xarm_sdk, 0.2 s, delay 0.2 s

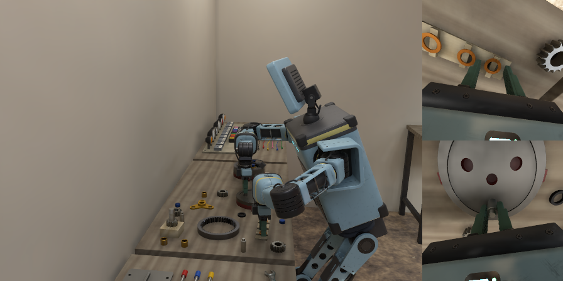R 363 -160 64, -1 0 -100, -7 100 0, 19. L 314 198 28, -1 -1 -100, -3 100 -1, 45. Base. Camera 499 1764 831, 2 -97 -26, -100 -1 -1
right.set_servo_cartesian([363.2, -160.0, 64.1, 180.0, -0.3, -176.2])
right.set_gripper_position(146)
left.set_servo_cartesian([313.8, 198.4, 28.5, -179.5, -0.6, -178.5])
left.set_gripper_position(348)
base.move(0.0, 0.0, 0.0)

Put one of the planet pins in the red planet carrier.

right.set_servo_cartesian([363.2, -160.0, 61.1, 179.9, -0.3, -176.2])
right.set_gripper_position(0)
left.set_servo_cartesian([313.8, 198.4, 26.7, -179.5, -0.6, -178.5])
base.move(0.0, 0.1, 0.0)
